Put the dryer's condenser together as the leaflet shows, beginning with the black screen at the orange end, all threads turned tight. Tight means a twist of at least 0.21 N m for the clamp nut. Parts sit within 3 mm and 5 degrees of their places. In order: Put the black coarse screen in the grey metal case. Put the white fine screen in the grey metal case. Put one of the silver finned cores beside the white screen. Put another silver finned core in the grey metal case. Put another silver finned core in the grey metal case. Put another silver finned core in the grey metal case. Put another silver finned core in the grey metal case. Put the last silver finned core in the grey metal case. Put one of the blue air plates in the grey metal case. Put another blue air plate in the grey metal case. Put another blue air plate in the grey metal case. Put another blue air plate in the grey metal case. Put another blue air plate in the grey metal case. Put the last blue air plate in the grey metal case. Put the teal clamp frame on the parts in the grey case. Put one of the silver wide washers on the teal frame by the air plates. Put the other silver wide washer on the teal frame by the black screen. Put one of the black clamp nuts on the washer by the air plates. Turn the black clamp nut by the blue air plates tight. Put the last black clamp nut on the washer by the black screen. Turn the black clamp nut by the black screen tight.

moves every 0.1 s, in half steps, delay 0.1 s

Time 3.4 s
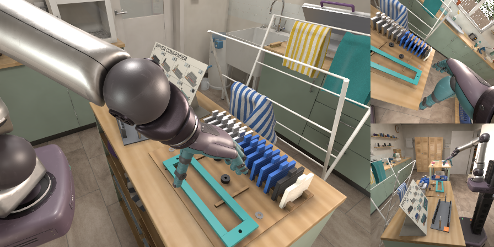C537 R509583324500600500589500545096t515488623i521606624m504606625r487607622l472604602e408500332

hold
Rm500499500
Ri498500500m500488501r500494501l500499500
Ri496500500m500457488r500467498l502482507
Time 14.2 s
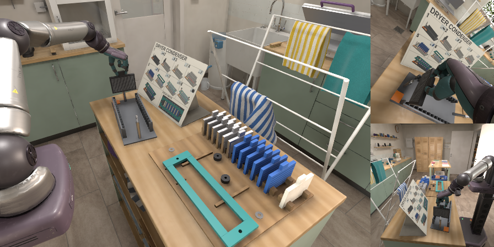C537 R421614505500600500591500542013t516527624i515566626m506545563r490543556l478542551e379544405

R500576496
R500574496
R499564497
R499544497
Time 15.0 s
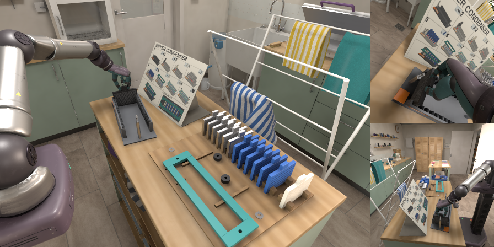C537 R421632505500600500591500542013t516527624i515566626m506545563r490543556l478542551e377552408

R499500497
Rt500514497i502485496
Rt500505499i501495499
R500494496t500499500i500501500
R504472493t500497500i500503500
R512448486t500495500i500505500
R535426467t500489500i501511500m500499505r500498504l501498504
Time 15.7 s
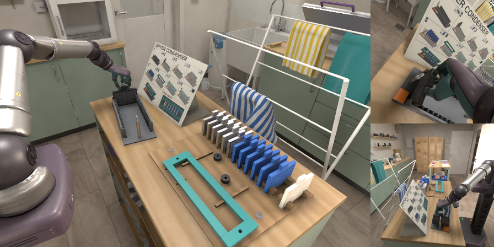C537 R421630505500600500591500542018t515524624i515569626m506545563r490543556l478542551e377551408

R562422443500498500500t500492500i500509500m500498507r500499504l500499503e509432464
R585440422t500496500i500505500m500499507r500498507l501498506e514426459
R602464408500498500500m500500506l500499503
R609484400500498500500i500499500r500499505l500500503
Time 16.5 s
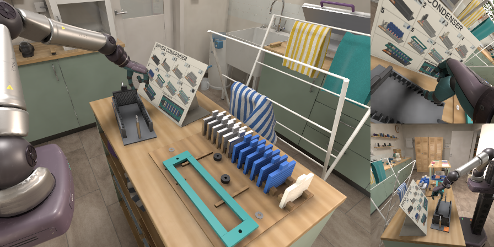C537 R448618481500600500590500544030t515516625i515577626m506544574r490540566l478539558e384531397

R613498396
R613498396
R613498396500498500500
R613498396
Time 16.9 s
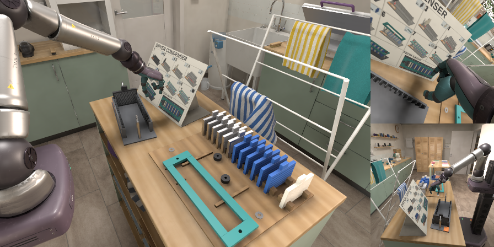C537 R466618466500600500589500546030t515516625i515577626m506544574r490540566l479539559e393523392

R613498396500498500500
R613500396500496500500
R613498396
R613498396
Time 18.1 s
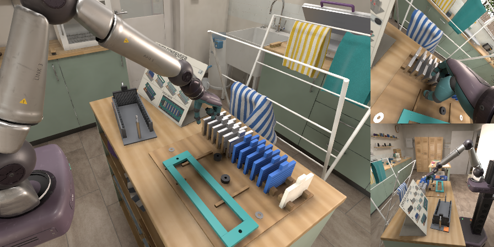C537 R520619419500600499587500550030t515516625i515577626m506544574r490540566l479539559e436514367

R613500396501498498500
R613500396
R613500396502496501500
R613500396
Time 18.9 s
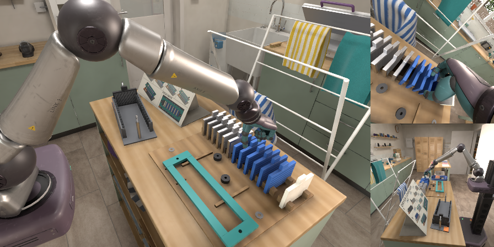C537 R556620387500600500586501552030t515516625i515577626m506544574r490540566l479539559e461523344

R613502396501498498500
R612504398500498500500
R609506400500496500500
R591522416
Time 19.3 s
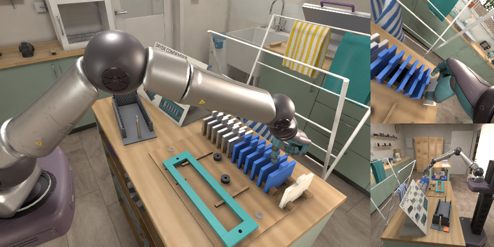C537 R575620372500600500585501553030t515516625i515577626m506544574r490540566l479539559e472533335

R567534437501498498500
R539532462
R518518480
hold
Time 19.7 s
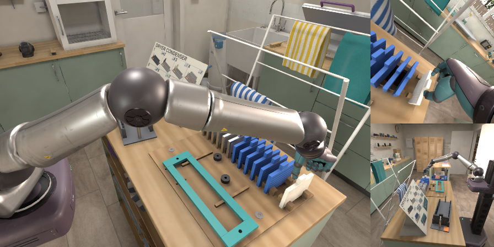C537 R585625362500600500584500554030t515516625i515577626m506544574r490540566l479539559e480546330

hold
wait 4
R496498503
hold
hold
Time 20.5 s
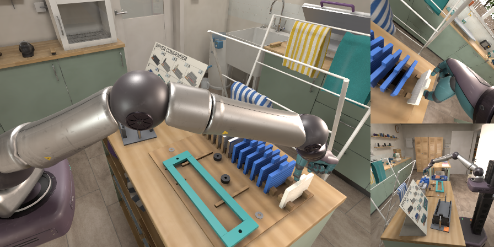C537 R586625361500600500584500554030t515516625i515577626m506544574r490540566l479539559e481547330

hold
hold
R498510499t500505500i500494500
R498522499
R498532499t500505500i500494500
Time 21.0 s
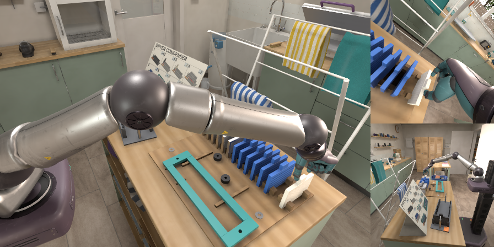C537 R586626362500600500584500554026t515518625i515574626m506544574r490540566l479539559e481547330

R498534499t500504500i500493500
Rt500504500i500493500
R497514501t499504500i500493500
Rt499505500i500493500
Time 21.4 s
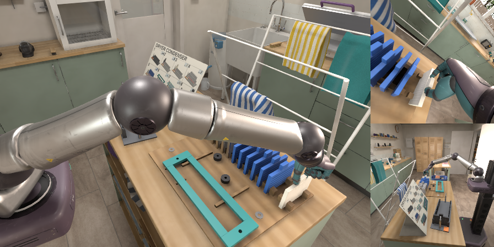C537 R586631362500600500584500554017t516523625i515566626m506544574r490540566l479539559e482550330

Rt500504499i500494498
Rt501511497i502488496m500500498r500500498l500500499
Rt502519495i503482494m500500497r500500497l500500497
R497494498t502520495i503482494m500500497r500500497
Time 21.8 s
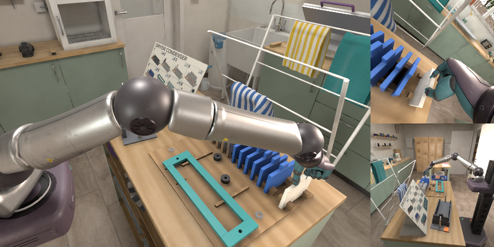C537 R586631362500600500584500554015t515524624i515564626m507544573r490540565l479539558e482550330

R497470498t502520495i503481494m500500497r500500497l501501498
R498440499m500500497r500500497l501501498
R498400499m500500497r500500497l501501498
R496374503m500500497r500500497l500500498
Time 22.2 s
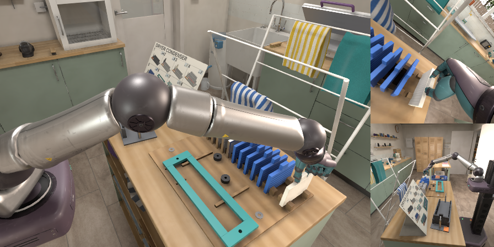C537 R586627362500600500584500554015t515524624i515564626m507544569r490540561l479540555e481548330

R484360512
R467364525m500500497r500501497l500500498
R439390548500502500500
R413422568m500500497l500501498
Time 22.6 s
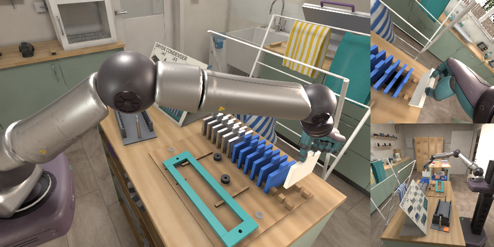C537 R584606364500600500584500554015t515524624i515563626m507544566r490541558l479541553e477540331

R395456585499504502500
R385476594m500501498r500501499
R382490596500504500500
R382496596500504500500
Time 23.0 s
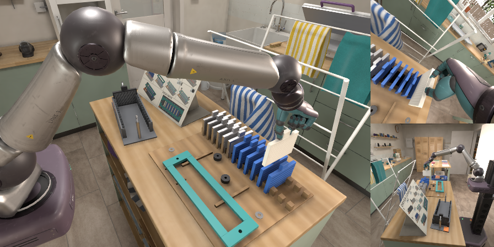C537 R568599377500600500585500552015t515524624i515564626m507545563r490541557l478541551e465526336

R382498596r499501499
R382498596500504500500
R382498596
R382498596500504500500
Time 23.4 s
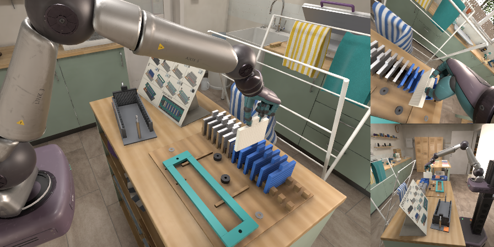C537 R550599393500600500586500550015t515524624i515564626m507545563r490542556l478541551e453516343

R382498596
R382498596499504502500
R382498596
R382498596
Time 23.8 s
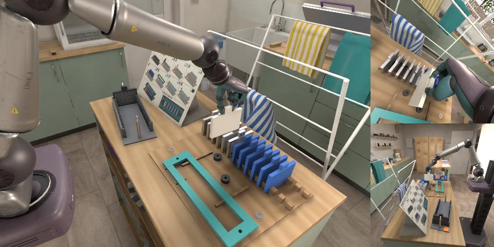C537 R532599408500600500587500549015t515524624i515564626m507545563r490542556l478541551e441510351

R382498596500502500500
R382498596500504500500
R380498596
R383498595500504500500
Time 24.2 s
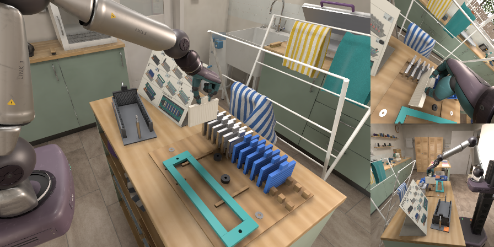C537 R513599424500600500588500547015t515524624i515564626m507545563r490542556l478541551e430507358

R383498595
R383498595500504500500
R383498595500504500500
R382498596
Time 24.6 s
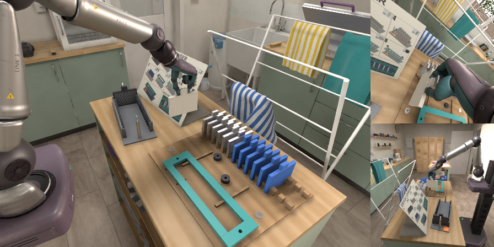C537 R495599439500600500589500546015t515524624i515564626m507545563r490542556l478541551e420507364

R382498596500504500500t503520494r500501500
R383498595
R383498595500504500500
R383498595
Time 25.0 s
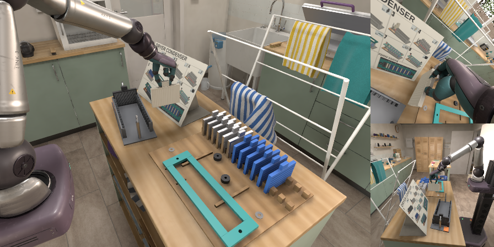C537 R477599454500600499590500544015t516525624i515564626m507545563r490543556l478541551e413509370

R382498596500504500500
R380498596
R382498596502504501500
R382498596
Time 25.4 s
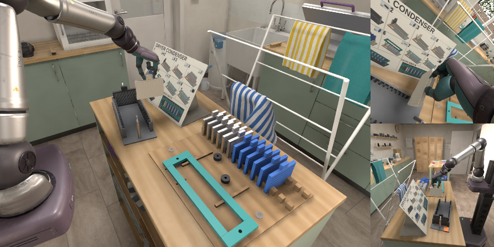C537 R459599470500600499591500542015t516525624i515564626m507545563r490543556l478541551e406512378

R383498595
R381498594501502498500
R381498594501504498500
R384498593
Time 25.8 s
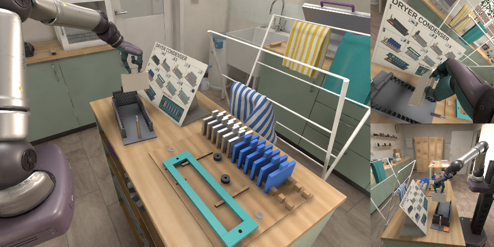C537 R441599485500600500591500541015t516525624i515564626m507545563r490543556l478541551e400519387

R396498584500504500500t500519495i503480493
R413500568
R442500543
hold
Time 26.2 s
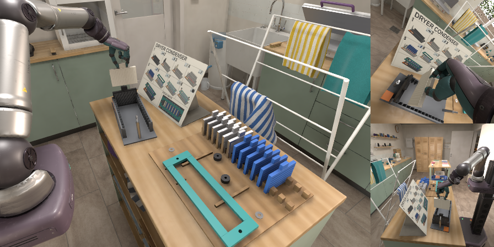C537 R425599499500600500592500539015t516525624i515564626m507545563r490543556l478541551e394528397

R487498507502500501500
R496496500
hold
hold
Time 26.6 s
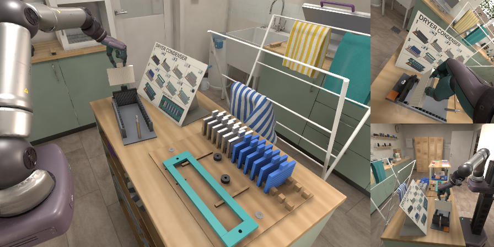C537 R422599501500600500592500539015t515525624i515564626m507545563r490543556l478541551e393531399

hold
hold
R501498494
R502498492
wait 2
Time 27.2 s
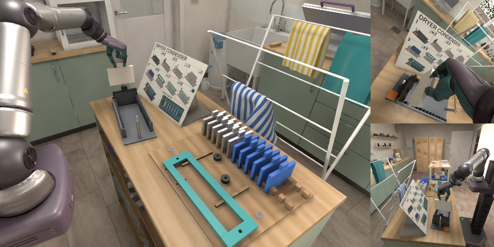C537 R423599500500600500592500539015t515525624i515564626m507545563r490543556l478541551e393531399

hold
hold
R501520498501498498500
R503546499500498496500
R503582499
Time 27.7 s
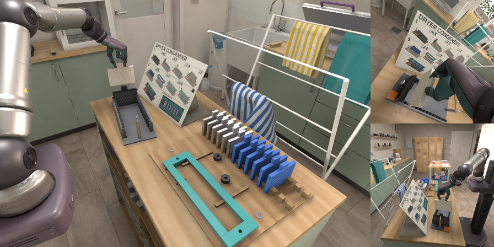C537 R423600500500600500592500539015t515525624i515564626m507545563r490543556l478541551e393531399

R501604498
R501602498
R500586496
R500578496
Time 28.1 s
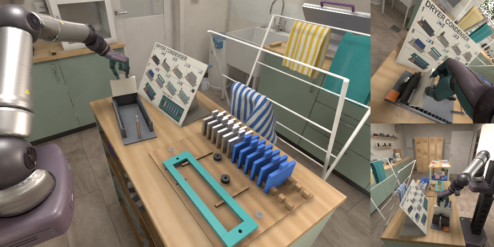C537 R423615501502600500592499540015t515525624i515564626m507545563r490543556l478541551e391535402

R500576496
R499574497
R499564497
R499544497
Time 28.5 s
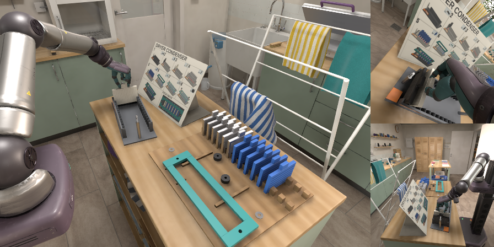C537 R423627501502600500592499540015t515525624i515564626m507545563r490543556l478541551e390540405

hold
hold
hold
hold
R497498496500498500500t501510498i502490497
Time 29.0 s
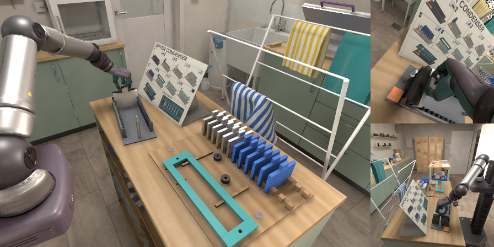C537 R423631501502600500592498540015t515525624i515564626m507545563r490543556l478541551e390542407

R500494496t500499500i500499500
R504472493t500498500i500502500
R512446486t500496500i500504500
R536426468t500491500i500513499m500500502r500499502l500499501
R563422446502498501500t500490500i500513499m500498506r500500504l501497503
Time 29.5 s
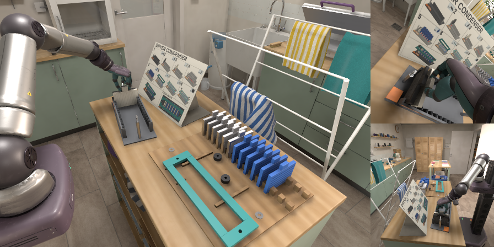C537 R424629500502600500591499540019t515522624i515567626m507545563r490543556l478541551e390540405

R590442425500496500500t500496500i500508500m500498507r500499504l501498505
R607464411500496500500t500501500i500502500m499499507r500497504
R616484404500494500500i500499500m499500505r500498504
R619492402m500500504r500499505l500500502
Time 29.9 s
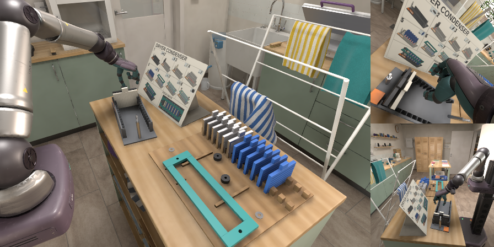C537 R436619491502600500591498542031t515515624i515578626m507543570r490541561l479539556e395529398

R619496402500494500500m500500502
R618498401500494500500l500500502
R618498401499494502500
R618498401499494502500l501500502
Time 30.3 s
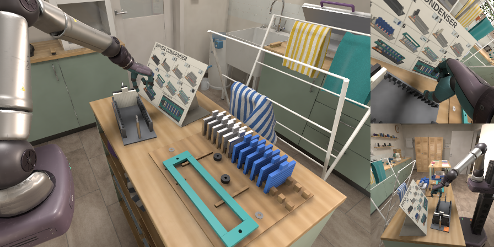C537 R455618476501600500589499545029t515516624i515577625m506543574r490540566l478539558e402521390

R618498401
R619498402500496500500
R623500408500494500500
R628500418
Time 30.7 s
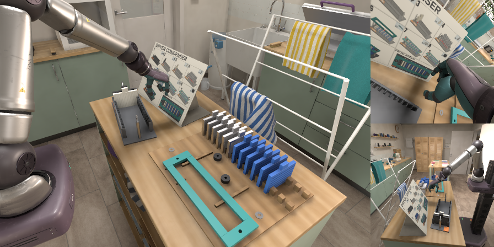C537 R473618461501600500588500547029t515516624i515577625m506543574r490540566l479539560e412516383

R635504438500494500500
R643504458500494500500
R649504476500494500500
R653504485502494501500
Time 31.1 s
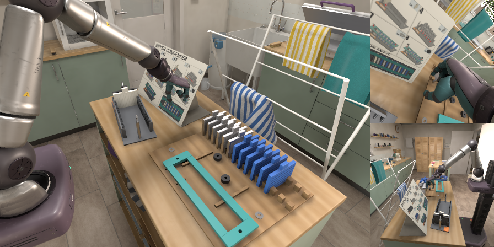C537 R494619451500600500587500550029t515516624i515577625m506543574r490540566l479539560e425516379

R653506489
R647510491502496501500
R623524493
R593536493501496498500
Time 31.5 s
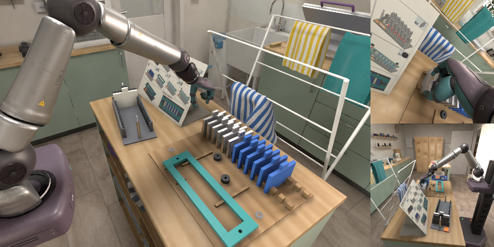C537 R518620450500600500585501552029t515516624i515577625m506543574r490540566l479539560e443523377

R556532495
R528518495501498498500
hold
hold
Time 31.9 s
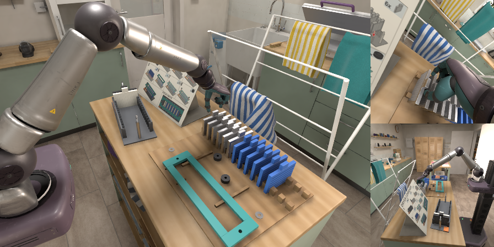C537 R530625449500600500584500554029t515516624i515577625m506543574r490540566l479539560e453530377

R501500498
hold
hold
R497510498t500505500i500495500
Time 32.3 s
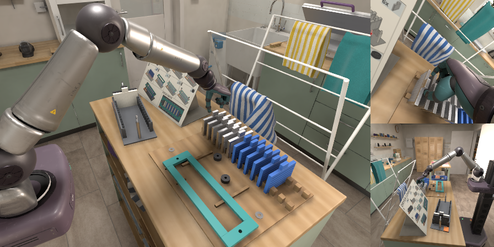C537 R530625449500600500584500554029t515516624i515577625m506543574r490540566l479539560e453531377

R496522500
R496532500t500505500i500495500
R497534498t500504500i500495500
R499524497t500504500i500495500
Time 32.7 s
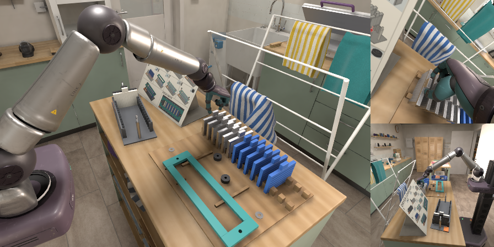C537 R530628450500600500584500554022t515521624i515573625m506543574r490540566l479539560e453532378

Rt500504500i500495500
Rt500504500i500495500
Rt500505500i500495500
Rt500503499i500497499
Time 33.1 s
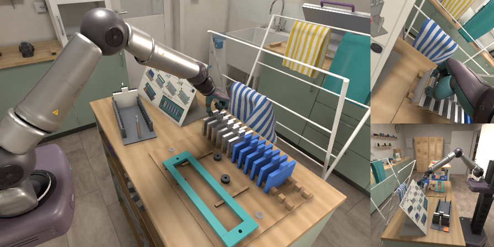C537 R530631450500600500584500554015t515525625i515568626m506543574r490540566l479539560e454533379

Rt500509497i501490497m500500498r500500498l500500498
R497494496t501516495i502484495m500500497r500500497l500500497
R499472497t501518495i502482495m500500497r500500497l501500497
R499440497m500500497r500500497l501501497
R499402497t501518495m500500497r500500497
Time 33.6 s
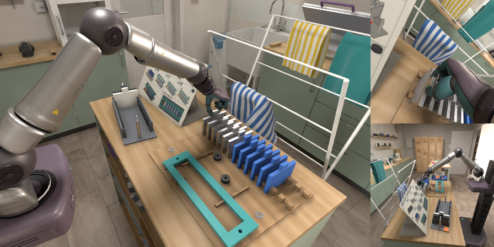C537 R530630450500600500584500554013t515526624i515566625m506543571r490540563l479539557e454533379

R495374497m500500497r500500497l500500498
R482360499i503483494m500500497r500500497l500500498
R462362502500502500500
R427386507m500500497r500501497l500501498
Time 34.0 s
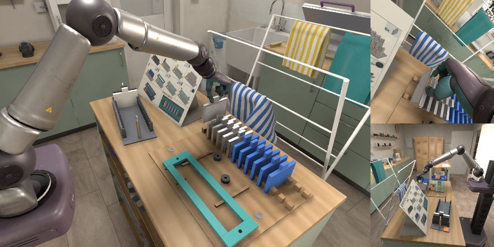C537 R529611450500600500584500554013t515526624i515566625m506544567r490540559l479540554e450526374

R395418512500504500500
R370452514500506500500
R358476517500506500500t502518495m500501498r500501499l500501499
R353490521500506500500
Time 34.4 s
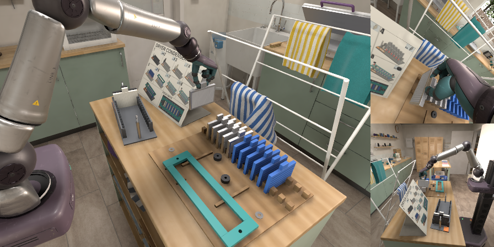C537 R513599452501600500586499552013t515526624i515566625m506544564r490541557l478541552e439517371

R351496524499506502500
R352496531499506502500r499501499e426478502
R355496538500506500500
R359498547500506500500
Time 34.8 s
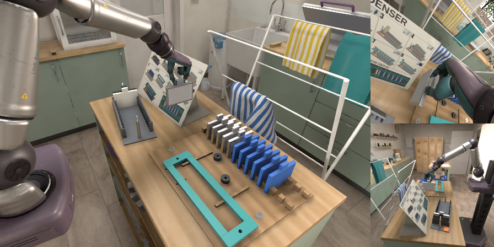C537 R490599457500600500587500549014t515526624i515566625m506545563r490542556l478542551e425512372

R360498557500506500500
R364498566500508500500
R368498573
R372498577500506500500
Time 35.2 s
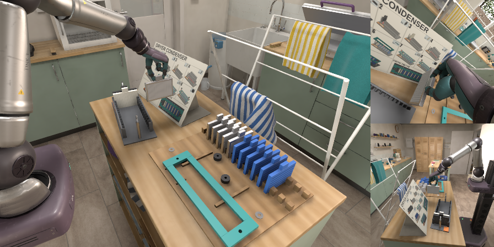C537 R468598466500600500589500546014t515526624i515566625m506545563r490542556l478542551e415511374

R373496580500506500500
R373498583500506500500
R373498583500506500500
R373498583500506500500
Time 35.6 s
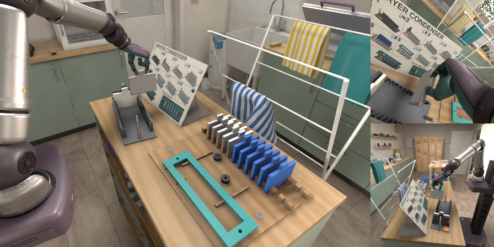C537 R449598479500600500590500543014t515526624i515566625m506545563r490542556l478542551e408515382

R376498582500506500500
R388498573
R408498558502504501500
R438498536
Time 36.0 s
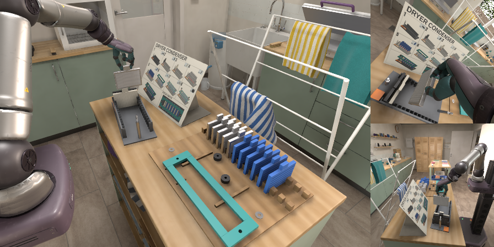C537 R430599492500600500592500540014t515526624i515566625m506545563r490542556l478542551e401522391

hold
hold
R496496500
hold
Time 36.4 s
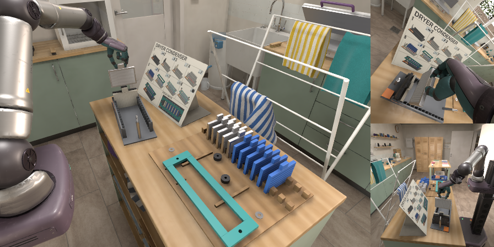C537 R425599496500600500592500539014t515526624i515566625m506545563r490542556l478542551e398526395

hold
R499522497498500499500
R499548497
R499584497
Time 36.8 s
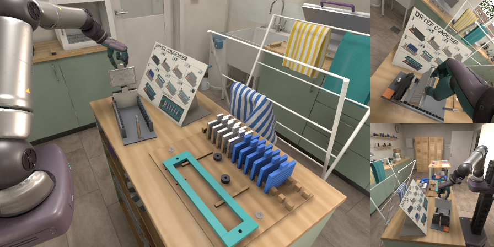C537 R424600496500600500592500539014t515526624i515566625m506545563r490542556l478542551e398526395

R499604497
R500600496
R500586496
R500578496500500500500
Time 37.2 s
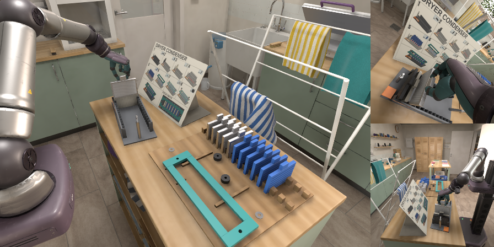C537 R425615496500600499592500539014t515526624i515566625m506545563r490542556l478542551e397530399

R499576497
R499574497
R499564497
R500542496
